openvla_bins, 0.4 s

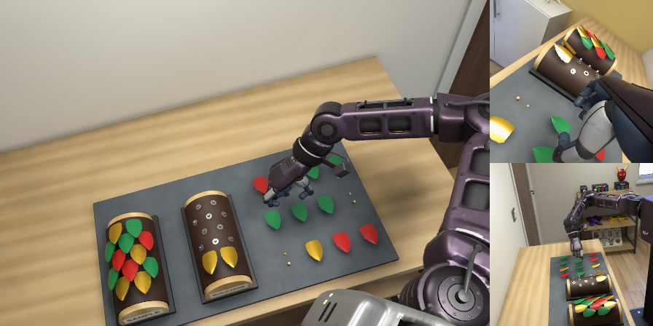R 91 81 964, 16 67 73, -96 29 -6, 26, tips 13 12 91, 13 66 91, 5 37 62, -8 34 55, -18 33 50. Base. Camera 961, -8 -55 -83

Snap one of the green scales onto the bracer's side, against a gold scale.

183 120 173 127 117 133 85 128 128 128 128 128 128 128 128 128 128 128 128 128 127 128 128 128 128
